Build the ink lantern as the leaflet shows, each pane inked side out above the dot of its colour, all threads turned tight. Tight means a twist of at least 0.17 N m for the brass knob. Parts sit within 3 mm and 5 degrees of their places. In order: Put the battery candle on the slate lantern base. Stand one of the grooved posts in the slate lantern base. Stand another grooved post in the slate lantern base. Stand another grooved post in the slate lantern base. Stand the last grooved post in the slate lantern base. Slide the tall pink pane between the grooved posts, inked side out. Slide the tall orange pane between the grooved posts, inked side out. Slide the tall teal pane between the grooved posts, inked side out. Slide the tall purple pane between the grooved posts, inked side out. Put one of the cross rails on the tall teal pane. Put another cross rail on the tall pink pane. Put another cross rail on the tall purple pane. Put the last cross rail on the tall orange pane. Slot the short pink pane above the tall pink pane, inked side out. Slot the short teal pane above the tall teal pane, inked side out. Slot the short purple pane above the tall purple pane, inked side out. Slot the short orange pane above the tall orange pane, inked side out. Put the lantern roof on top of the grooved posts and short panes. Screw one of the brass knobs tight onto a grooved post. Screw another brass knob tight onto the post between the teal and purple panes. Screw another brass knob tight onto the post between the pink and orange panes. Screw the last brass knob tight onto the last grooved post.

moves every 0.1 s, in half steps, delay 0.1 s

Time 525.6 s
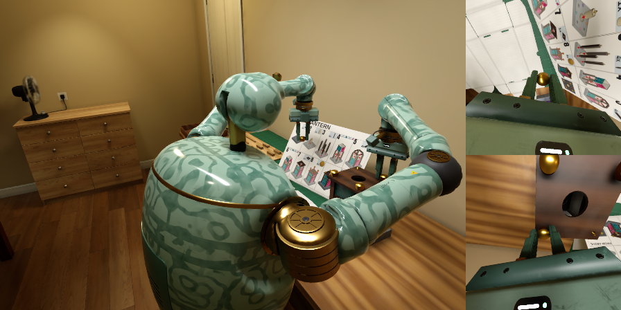C522 R613611452499600499450500587024e599569383 L568606538500600499600499492024e498557523

R501502498498622499500
R501502498498622499500
R503502499498622499500
R503502499496620498500
R503502499496620498500
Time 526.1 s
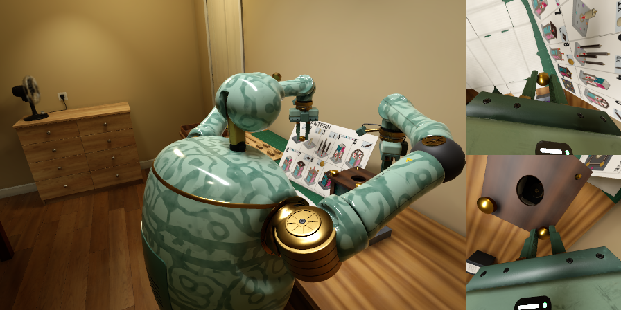C522 R613611453499600501557500582024e597561382 L568606538501600499600499492024e498557523

R501502498498620499500
R502502496498622499500
R502502496497622501500e495488502
R501502498497620501500e499500502
R501502498497620501500e501504498
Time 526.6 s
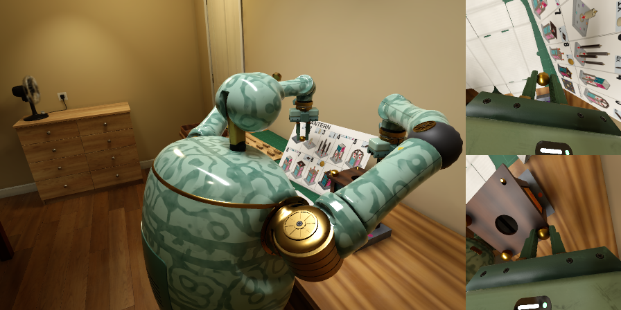C522 R613611453500600501599500485024e594556382 L568606538501600499600499492024e498557523

R501502498498620499500
R501502498498620499500e497494503
R501502498498622499500e503506499
R499502497498622499500e504508500
R500500500500494500500e500502500
